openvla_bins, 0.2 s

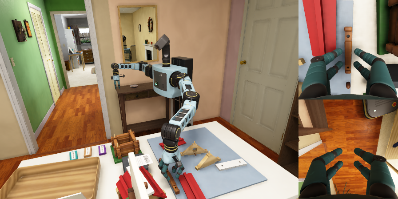R -333 -127 1827, 5 93 36, 23 34 -91, 26, tips 18 -21 131, 19 21 131, -19 22 131, -19 -21 131. L 102 346 811, 5 95 31, -96 13 -25, 26, tips 18 21 131, 19 -21 131, -19 -21 131, -19 21 131. Base. Camera 674, -5 -93 -36

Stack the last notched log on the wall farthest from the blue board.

128 128 128 128 128 128 60 128 128 128 128 128 128 128 128 128 128 128 128 129 138 132 129 128 128 60 128 128 128 128 128 128 128 128 128 128 128 128 128 128 128
